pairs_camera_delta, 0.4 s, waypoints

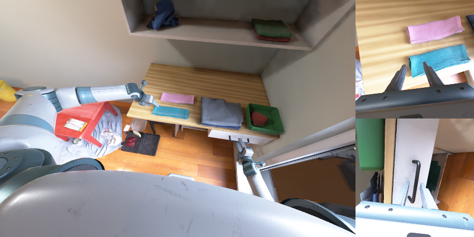R 470 180 909, 16 -51 85, -8 85 52, 36. L -182 -102 883, 24 17 95, 95 17 -27, 56. Base. Head 10 58. Camera 1582, 0 -53 -85

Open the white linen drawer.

R: position x=+1 y=+1 z=+0 grip=-36 | L: position x=+0 y=+0 z=+0 rotation rx=+0.0 ry=+0.1 rz=+0.0 | base forward=+0 left=+0 turn_left=+0.0
